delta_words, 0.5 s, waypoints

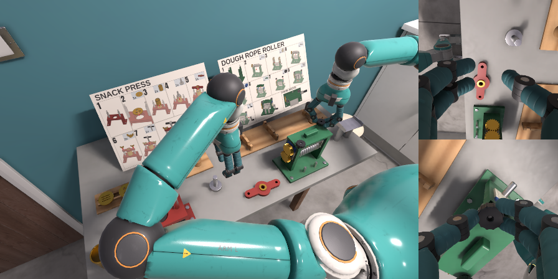R 353 559 555, -1 100 1, 91 1 -41, 17, tips 0 -17 145, 12 16 146, -12 18 147. L 19 505 351, 0 100 -1, -41 1 91, 28, tips 0 23 145, 12 -22 147, -12 -22 147. Base. Camera 726, -4 75 66, 100 5 0

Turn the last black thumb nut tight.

R right 1 up 1 away 1 cw 63 close 16t500515494i500489496m500485495 L right 0 open 1t500501500i500500500m500499500 B500500500
